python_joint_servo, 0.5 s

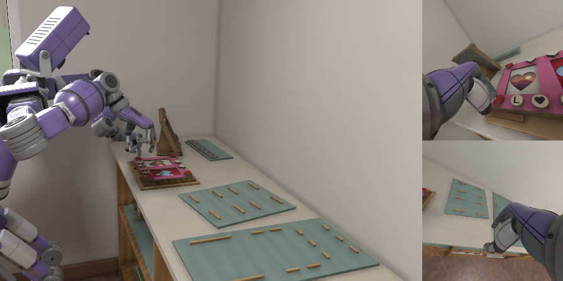R joints 128 94 -73 135 75 -89 58, 402 -360 252, 0 0 -100, 94 -34 0, 27, tips 15 18 125, 15 76 126, 6 43 74, -10 40 66. L joints 124 34 -125 129 27 -101 139, 492 152 60, 33 10 -94, -80 -50 -33, 0, tips 21 -44 80, 17 -49 125, 6 -44 74, -10 -40 66. Torso joints 381. Base. Camera 149 -1601 661, 35 89 -29, 93 -35 4
right.servo_j([2.230, 1.636, -1.277, 2.351, 1.307, -1.554, 1.019])
right.gripper.move(0.027)
right.move_thumb(0.015, 0.018, 0.125)
right.move_index(0.015, 0.076, 0.126)
right.move_middle(0.006, 0.043, 0.074)
right.move_ring(-0.010, 0.040, 0.066)
left.servo_j([2.172, 0.590, -2.182, 2.256, 0.479, -1.758, 2.422])
left.gripper.move(0.000)
left.move_thumb(0.021, -0.044, 0.080)
left.move_index(0.017, -0.049, 0.125)
left.move_middle(0.006, -0.044, 0.074)
left.move_ring(-0.010, -0.040, 0.066)
torso.move(0.381)
base.move(0.000, 0.000, 0.000)

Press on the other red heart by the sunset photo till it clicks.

right.servo_j([2.231, 1.637, -1.276, 2.352, 1.309, -1.556, 1.018])
left.servo_j([2.233, 0.560, -2.130, 1.968, 0.562, -1.524, 2.241])
left.move_thumb(0.022, -0.044, 0.081)
left.move_index(0.017, -0.049, 0.124)
